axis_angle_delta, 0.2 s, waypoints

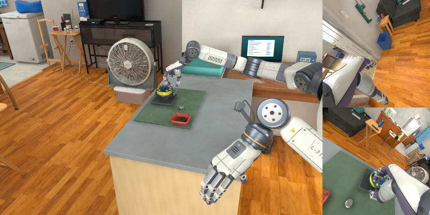R 418 -775 143, 1 0 -100, 69 -72 1, 33, tips 15 23 125, 24 71 125, 6 71 125, -10 41 66, -22 39 60. L 623 48 219, 0 0 -100, -100 0 0, 96, tips 15 12 123, 21 -106 124, 4 -106 125, -13 -107 122, -28 -104 102. Base. Camera 940 478 729, -30 -83 -47, -93 36 -4

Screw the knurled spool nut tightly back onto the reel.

right position: -2.1 5.6 -6.0; rotation: 0.08 0.57 -0.82 0.7; gripper: 3.4; thumb: 0.0 0.0 0.0; index: 0.0 0.1 0.0; middle: 0.0 0.1 0.0; ring: 0.0 0.0 0.0; little: 0.0 0.0 0.0
left position: 0.0 0.0 0.0
base: 0.0 0.0 0.0
